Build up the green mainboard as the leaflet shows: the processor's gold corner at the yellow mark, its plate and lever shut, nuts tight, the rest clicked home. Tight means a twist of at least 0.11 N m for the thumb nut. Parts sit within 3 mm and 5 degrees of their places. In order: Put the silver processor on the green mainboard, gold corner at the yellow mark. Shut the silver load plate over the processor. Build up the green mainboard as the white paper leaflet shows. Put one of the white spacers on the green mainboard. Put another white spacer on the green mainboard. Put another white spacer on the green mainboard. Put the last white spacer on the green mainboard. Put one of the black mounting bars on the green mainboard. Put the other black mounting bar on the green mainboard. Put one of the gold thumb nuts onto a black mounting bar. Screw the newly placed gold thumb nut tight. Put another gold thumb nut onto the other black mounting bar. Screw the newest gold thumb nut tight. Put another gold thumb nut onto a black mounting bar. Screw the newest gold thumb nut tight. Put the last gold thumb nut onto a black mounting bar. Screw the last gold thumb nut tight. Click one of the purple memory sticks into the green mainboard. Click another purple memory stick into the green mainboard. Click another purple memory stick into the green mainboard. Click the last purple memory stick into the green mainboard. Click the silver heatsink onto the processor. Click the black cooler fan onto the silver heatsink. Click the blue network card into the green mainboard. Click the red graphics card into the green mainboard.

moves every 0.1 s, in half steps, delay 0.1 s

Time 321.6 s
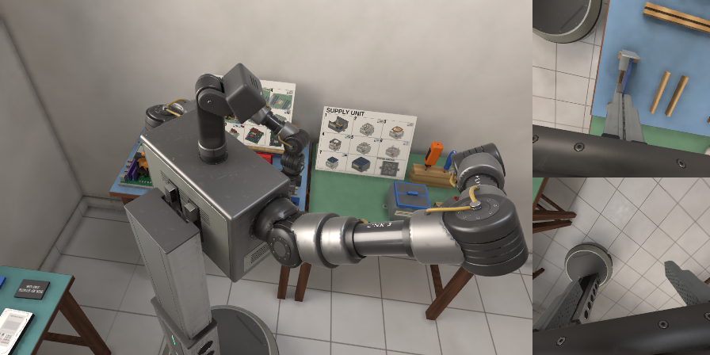C547 R626710385500600500569500428110e593625334 L538809508500600501512499599001e493710535

L485460508
L465464520
L434470539
L405478558
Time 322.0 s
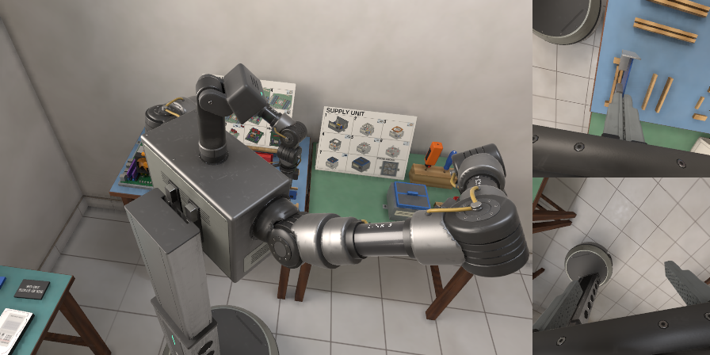C547 R627710385499600500569501428110e593625334 L533801511500600501512498599001e490705539

L392484567e393476561
L386486568e386478552
L386488568e379482544
L389490568e375480535
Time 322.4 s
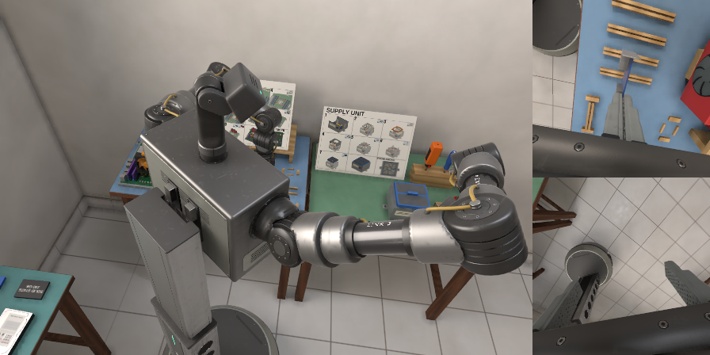C547 R626710386500600500569500428110e593625334 L509798526500600501512499599001e467700552

L387492567497500501500e373476525
L387492567
L387492567
L385492570
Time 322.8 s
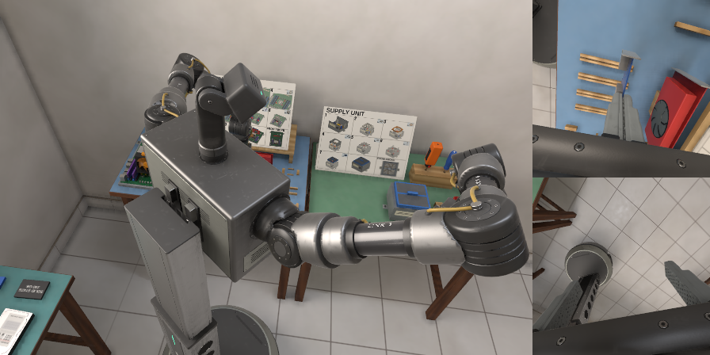C547 R626710385499600500569501428110e593625334 L485796541500600500512500599001e439695557

L385494570
L389494568
L390494566
L389494568e413480472
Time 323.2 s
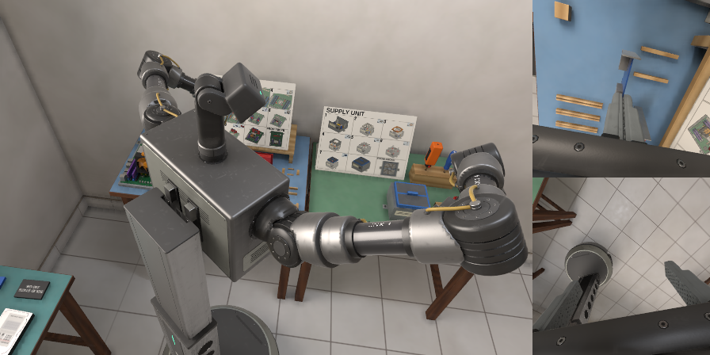C547 R626710385500600500569500428110e593625334 L459794556501600500512500599001e411692554

L388496569499502502500
L389496568
L387498567
L386498568
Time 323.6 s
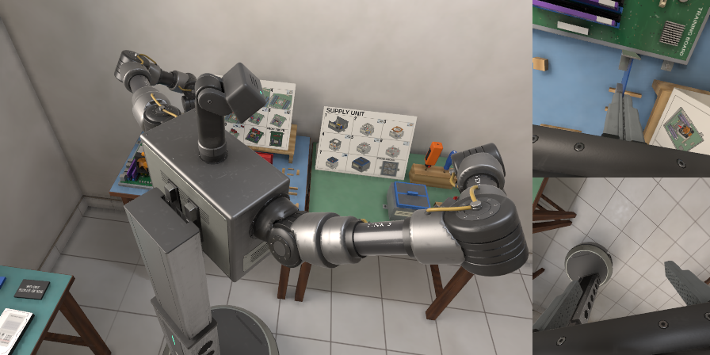C547 R626710385500600500569501428110e593625334 L435794571500600499513501599001e393689547

L386498568
L389498568
L389500568
L392502567
